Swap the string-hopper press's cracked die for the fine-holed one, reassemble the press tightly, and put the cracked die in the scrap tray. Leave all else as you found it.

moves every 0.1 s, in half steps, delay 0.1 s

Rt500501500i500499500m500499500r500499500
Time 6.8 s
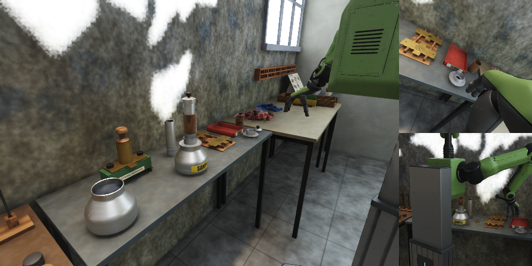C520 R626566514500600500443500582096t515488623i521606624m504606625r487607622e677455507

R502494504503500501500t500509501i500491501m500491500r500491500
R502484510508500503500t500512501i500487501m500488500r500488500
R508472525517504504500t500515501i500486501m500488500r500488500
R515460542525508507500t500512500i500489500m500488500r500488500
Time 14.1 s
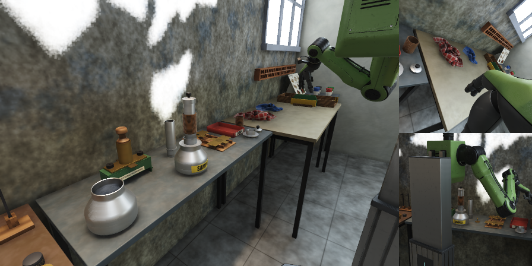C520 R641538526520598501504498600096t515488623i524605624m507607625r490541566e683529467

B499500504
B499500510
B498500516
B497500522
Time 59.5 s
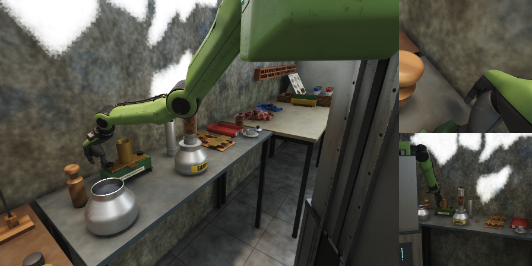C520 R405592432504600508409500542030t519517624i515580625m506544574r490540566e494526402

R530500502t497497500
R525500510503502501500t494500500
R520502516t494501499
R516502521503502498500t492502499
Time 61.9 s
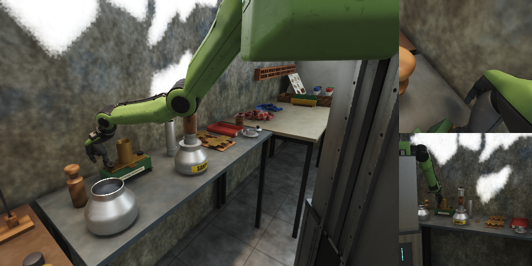C520 R404593434504600509409500542030t516517625i515580625m506544574r490540566e493525403

R518500481t500497500
R523502487t499497500
R525500498t498498500
R525500505503500501500
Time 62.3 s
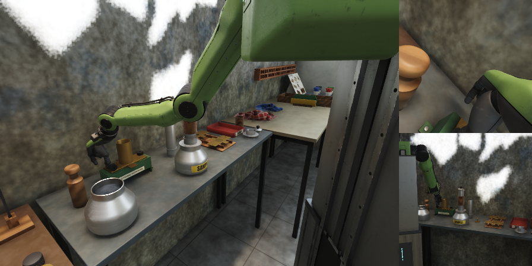C520 R408593431504600508410500543033t516514625i515580625m506544574r490540566e498528402

R520500516504500499500
R514500522503502498500
R515500519
R518500510500504500500t500504500i500496500
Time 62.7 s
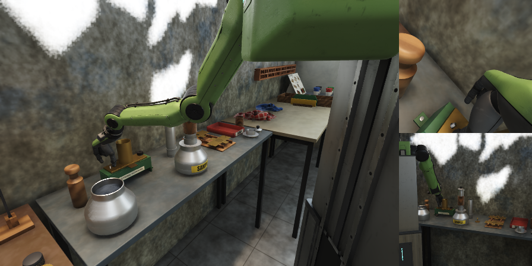C520 R413593435505599511410500544033t515514625i515580625m506544574r490540566e503530404

R516498492495510503500i500497500
R513498477487516506500t500509499i500492499m500500498r500500498
R509498477486518507500t500501500i500499500m499500500r499500500
R505500489488518508500t500505499i500495499m500500499r500500499
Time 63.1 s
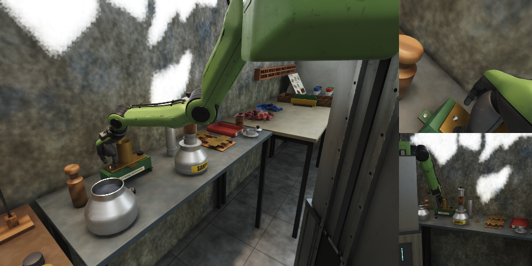C520 R415592432503600505414500551024t515520624i515574625m506544573r490540565e506532404

R501500497493512504500t500501500i500499500m500500501r500500501
Rt500510500i500490500
Rt500510501i500491501
Rt500510500i500490500
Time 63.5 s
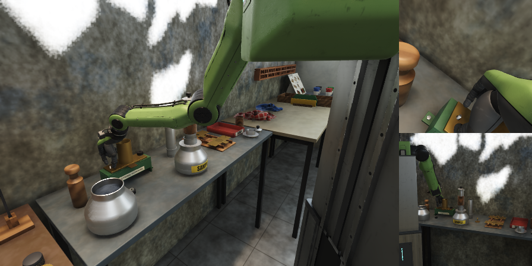C520 R416592432500600500418500557016t515525624i515569625m506544574r490540566e508532404

Rt500503499i500497499
Rt500508498i501492498m500500498r500500498
Rt500499500i500500501m500500501r500501500
Rt500504499i500496499m500500499r500500499
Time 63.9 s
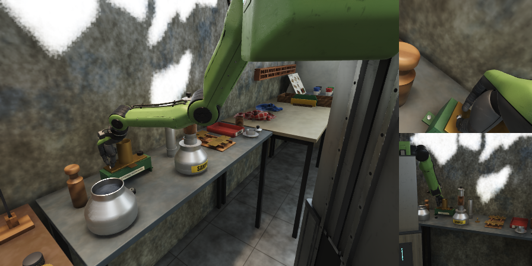C520 R416592431500600500417500556003t515534623i516560624m506544573r490540565e508532404

Rt501507498i501493498m500500497r500500497
Rt500499500i500499500m500500501r500500501
Rt500502500i500498500m499500500r500500501
R500500500502498499500t499495502i499505502m500500502r500500502
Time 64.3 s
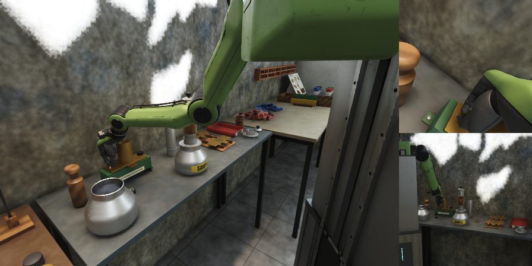C520 R416592431500600500417500556000t516536623i516557624m506543573r490540565e508532404

R499498498507490496500t500501500i500499500
R498496497513478494500t500497501i500503501m500500501r500500501
R499498496518468491500
R501500494524462489500
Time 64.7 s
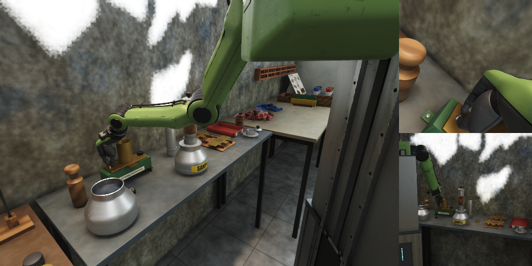C520 R415592431503600507412499547002t515534624i516559625m506543574r490540566e507532404

R498500494525458491500
R500500493526456492500
R502502492527458494500
R503502493528458496500
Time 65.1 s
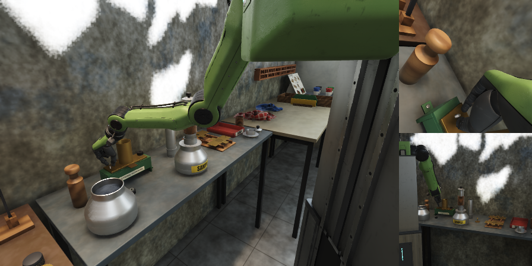C520 R416592431505596526402500519004t515533624i516560625m506544574r490540566e508533402

R501502494529458497500
R502502496529460500500
R504502495524468503500
R502500496518476502500
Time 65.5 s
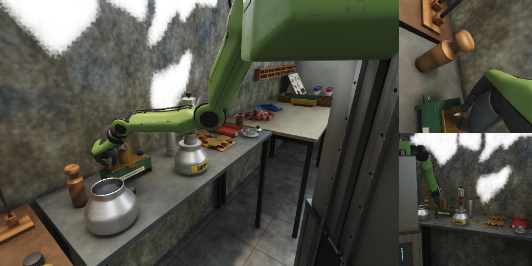C520 R416592431493588547401500487004t515533624i516560625m506544574r490540566e513535401

R502498496510488501500
R500494500503496501500
R500496500
hold
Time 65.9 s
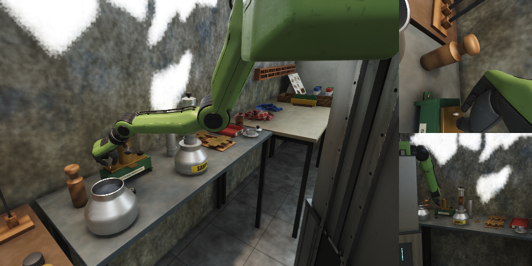C520 R416591431490586551402500482004t515533624i516560625m506544574r490540566e515536401

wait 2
R499490498500500500500t500496500i499505500
R499480498t500487500i499513500
R502464499498504504500t500484500i499516500
R506454498493510504500
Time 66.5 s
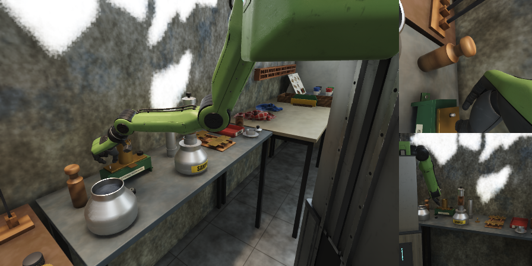C520 R416589430490586551402500482016t515525624i515568625m506544574r490540566e515536401

R514462496483520511500
R519480492473528518500
R523502492467532519500
R523510492466532518500
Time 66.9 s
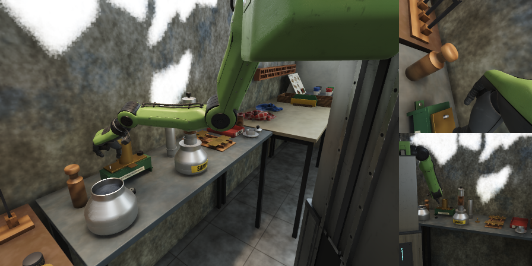C520 R419582429489591540401489498029t515516624i515577625m506544574r490540566e520536403

R525518491464532519500
R525520491464532519500
R525522491464530519500
R525522491464530519500
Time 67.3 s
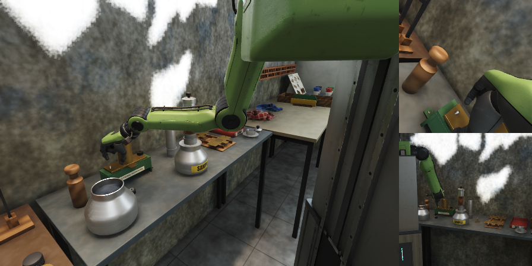C520 R424586426483597519406479525029t515516624i515577625m506544574r490540566e527537405

R525522491463530520500
R525520491462530518500
R526518492462530518500
R526518492462528518500
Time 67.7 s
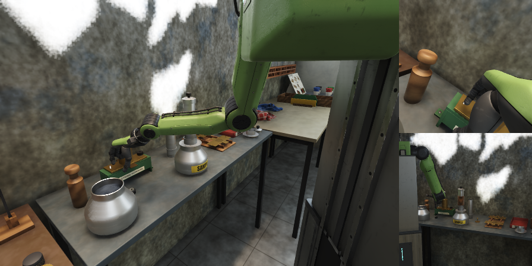C520 R429591423470595495419478554029t515516624i515577625m506544574r490540566e536538406

R527518494462528518500
R527520494461528516500
R528526496461528516500
R528532496461526514500
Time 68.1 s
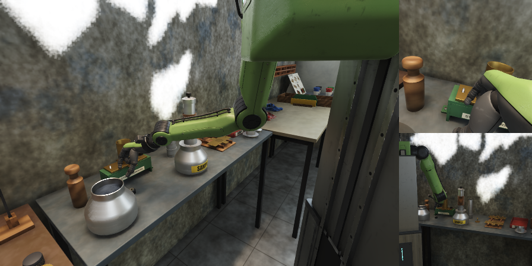C520 R434594421457588478432485572029t515516624i515577625m506544574r490540566e541538406

R524536496466524513500
R521542496471518510500
R515542497481512508500
R509536499491506504500
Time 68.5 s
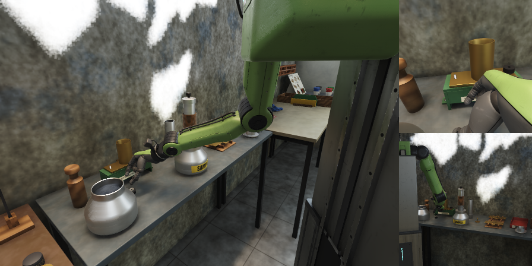C520 R438602420446577466445498584029t515516624i515577625m506544574r490540566e545538405

R502520499
R500508500
hold
hold
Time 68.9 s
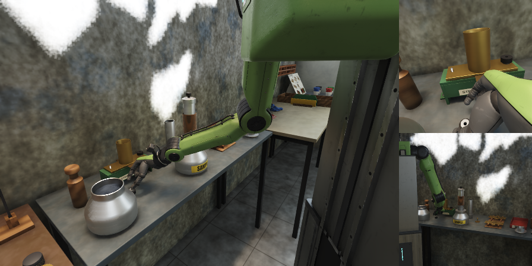C520 R439606420445576465446500584029t515516624i515577625m506544574r490540566e544539403

R500510500
R499522498
R499530498499500498500
R500532500
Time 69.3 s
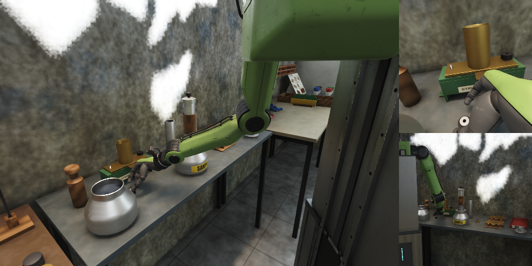C520 R439610420445576465446500584029t515516624i515577625m506544574r490540566e542539402

R500526500
R500520500
R500512500
R500508500
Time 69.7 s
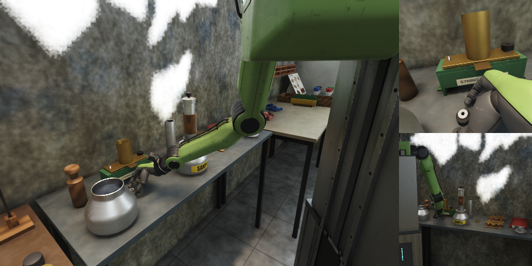C520 R439614420445576465446500584029t515516624i515577625m506544574r490540566e539539401

R500504500
hold
Rt500505500i500496500
Rt500513500i500488500
Ri500488500
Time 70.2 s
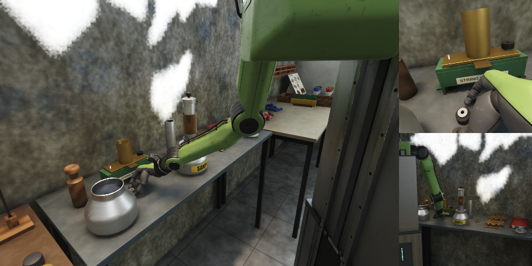C520 R439615420445576465446500584028t515517624i515576625m506544574r490540566e538540401

Rt499511500i500488500
Rt499502499i500497499
Rt500505498i501493498m500500498r500500498
R500502500t500507498i501492498m500500497r500500497
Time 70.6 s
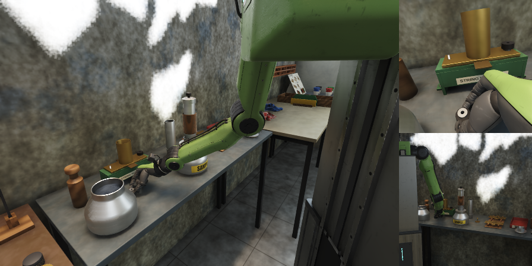C520 R439615420445576465446500584012t515528624i515566626m506543574r490540566e538540401

Rt500504499i500496499m500500497
Rt500505499i500496499m500500497r500500497
Rm500500497r500500497
Rm500500497
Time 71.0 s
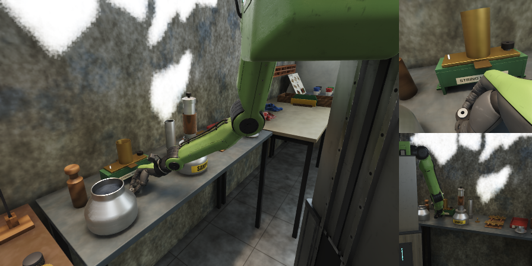C520 R439615420445576465446500584012t516528624i515565625m506544570r490540562e538540401

R500500500m500500497r500501498
R500494500r500501498
R500486500
R500468500
R502458499504496499500
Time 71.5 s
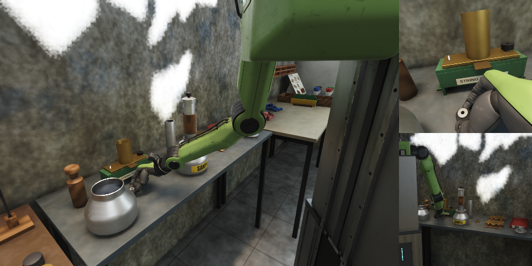C520 R439613420445576465446500584012t515528624i515565625m506544567r490541559e540539402

R508462494517486496500
R514476488528476491500
R519488485536470489500
R519494485537468487500
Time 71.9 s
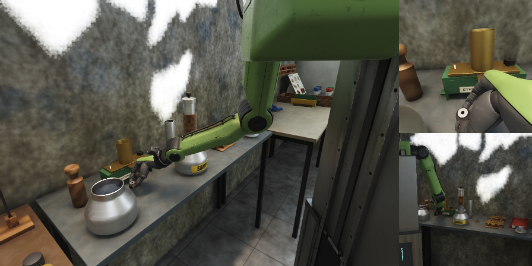C520 R441607419451581469439493579012t515528624i515565625m506544567r490541559e545539403

R520500487536468489500
R520500487536468489500
R521502488536468489500
R522500490537468490500
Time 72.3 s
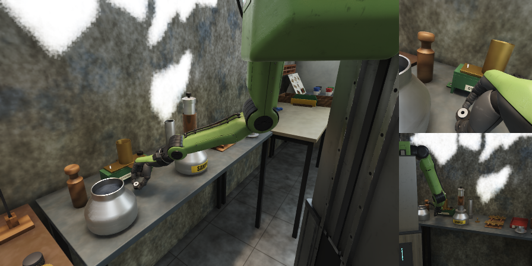C520 R445607417464592482422481559012t515528624i515565625m506544567r490541559e549538403

R521500491537468490500
R521500491537468490500
R519500492536468489500
R519500492536468489500
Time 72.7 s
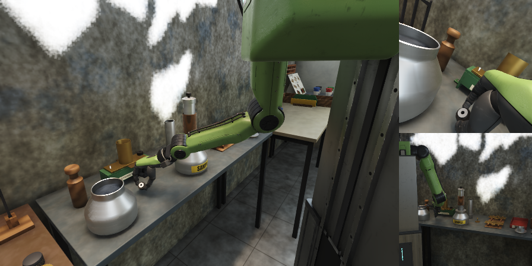C520 R450607416474597502408475530012t515528624i515565625m506544567r490541559e553538402

R518498495537468490500
R518498495537466490500
R519496497537466490500
R519496497537468490500
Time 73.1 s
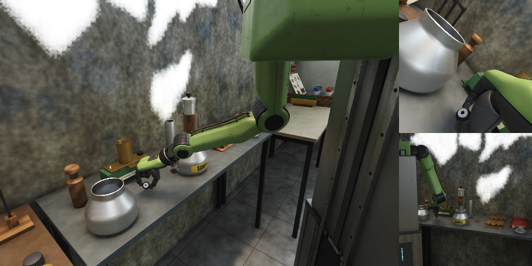C520 R454606416478596520403477504012t515528624i515565625m506544567r490541559e555538402

R518496498537468490500
R515496497535468491500
R515498497535468491500
R513498498535468491500
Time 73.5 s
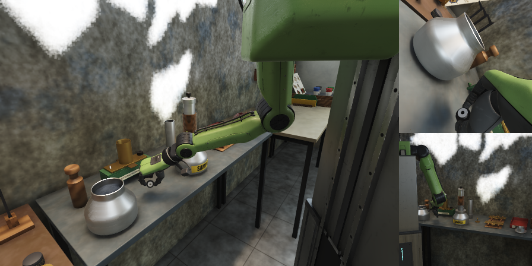C520 R457605416478589539404486476012t515528624i515565625m506544567r490541559e559537401

R511500498531472492500
R509504499526476492500
R506510498518484495500
R505514497512490497500
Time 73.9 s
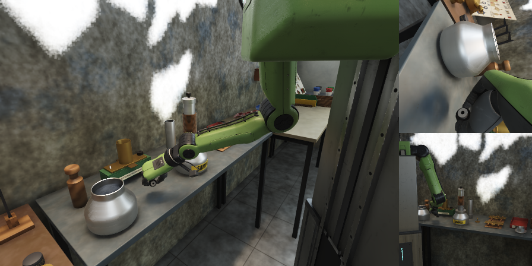C520 R460605417473580554411500455012t515528624i515565625m506544567r490541559e560537400

R503510498506494498500
hold
hold
R495502503502498503500
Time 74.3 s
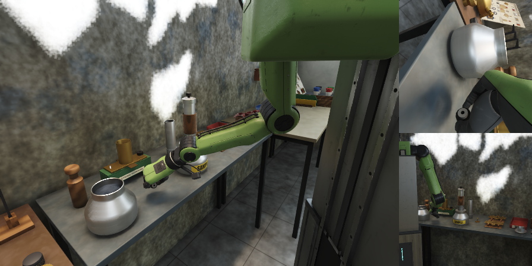C520 R460607417471577557413504451012t515528624i515565625m506544567r490541559e560537398

R489506505506492508500t501504499i501497499
R479514509514486514500t501503499
R473518510520480520500m500500501r500500501
R473518513526476526500t500503500
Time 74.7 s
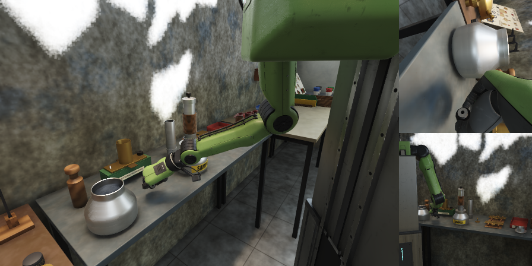C520 R458608418464572559416501446012t516528624i515566625m506544567r490541559e559538398

R477516513530476531500
R482510512533476531500
R488506508534480530500
R493502504531484530500
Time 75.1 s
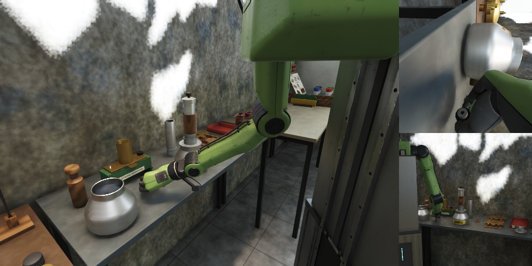C520 R452611421441550563426498433012t516527624i516565625m506544567r490541560e553539397

R499502503526488526500
R501512502517494515500
R500522500506500506500
R499522498
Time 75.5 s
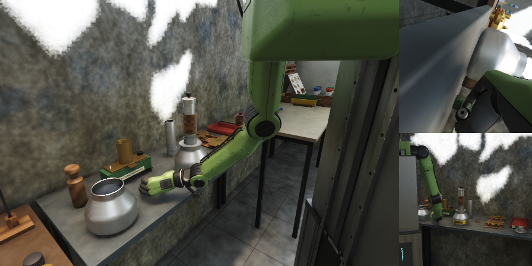C520 R451611422429526565433500426012t516527624i516565625m506544567r490541560e547541395

R499514498500502500500
R500508500
R500506500
R502504499
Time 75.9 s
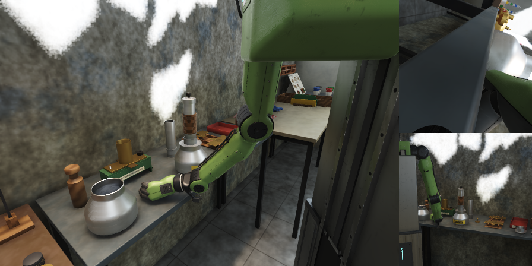C520 R451614422429525566432499427012t516527624i516565625m506544567r490541560e542541394

R504504495
R507504493
R507502493t502504499i500497500
R508502494
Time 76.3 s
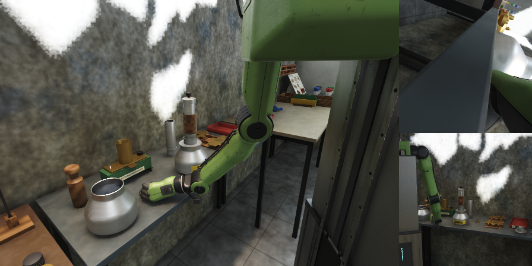C520 R452615421429525566432499427012t515527624i516565625m506544567r490541560e542541394

R508502494
R507502493500500500500i500495499
R506502494
hold
